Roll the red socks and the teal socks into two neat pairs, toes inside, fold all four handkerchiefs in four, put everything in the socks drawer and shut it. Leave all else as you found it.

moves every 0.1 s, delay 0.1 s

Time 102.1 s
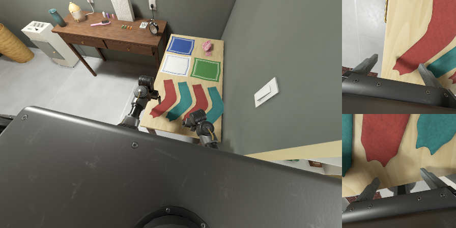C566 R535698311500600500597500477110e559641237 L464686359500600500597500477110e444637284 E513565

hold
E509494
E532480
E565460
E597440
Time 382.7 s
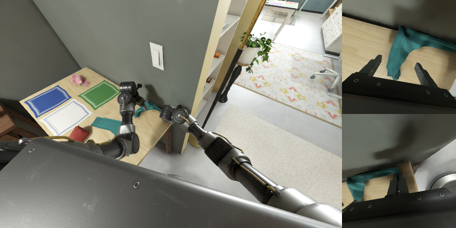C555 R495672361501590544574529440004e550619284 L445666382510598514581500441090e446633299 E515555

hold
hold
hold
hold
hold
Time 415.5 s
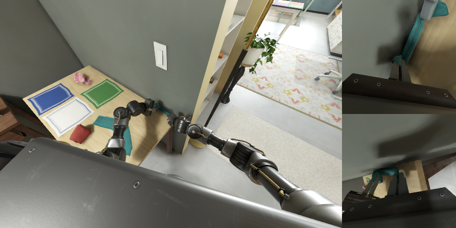C556 R497673362467565568554573457004e578622278 L476668383554563556469577444004e433640281 E515555

L519495485
L521495484
hold
hold
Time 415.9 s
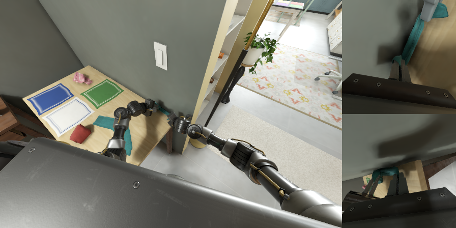C556 R497673362467565568554573457004e578622278 L477669382553563557470577444004e433640280 E515555

hold
L521495483
L523495482
hold
hold
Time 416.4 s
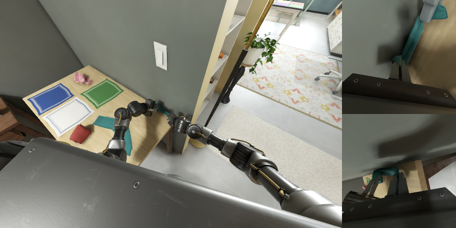C556 R497673362467565568554573457004e578622278 L478669382553563557470577443004e434641280 E515555

L521495483
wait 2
L522495483
L523495482e505500500
Le505500500
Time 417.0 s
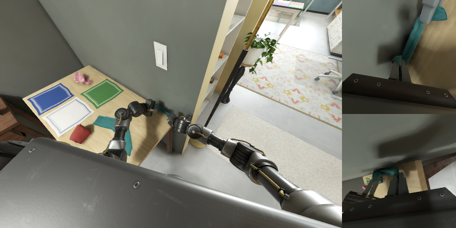C556 R497673362467565568554573457004e578622278 L478669382553563557470577444004e435641279 E515555

hold
hold
L522495483
L523495482
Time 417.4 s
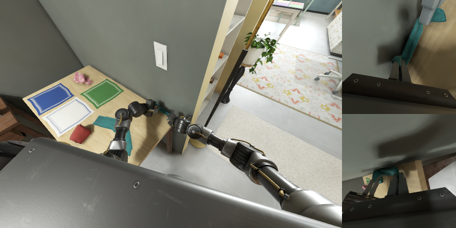C556 R497673362467565568554573457004e578622278 L478669381553563557470577444004e435641279 E515555

hold
hold
hold
L522495482
L523495481
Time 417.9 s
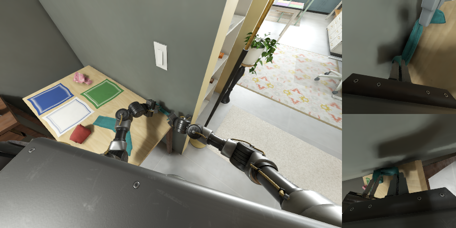C556 R497673362467565568554573457004e578622278 L479669381553563557470577444004e436641278 E515555

hold
hold
L522495483
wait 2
L523495482
L525495481
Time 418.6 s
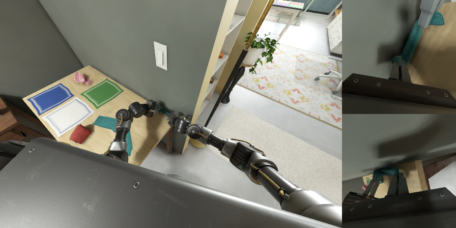C556 R497673362467565568554573457004e578622278 L479669380553563557470577443004e436641278 E515555

hold
L523494482
hold
hold
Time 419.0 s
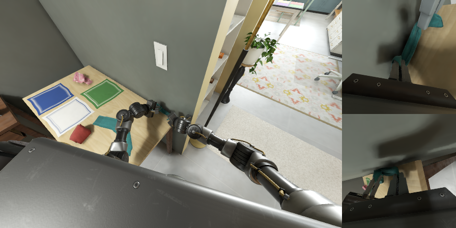C556 R497673362467565568554573457004e578622278 L480669380552563557470577443004e437641277 E515555

L524495482
L525495481
L525494481
L524494481
hold
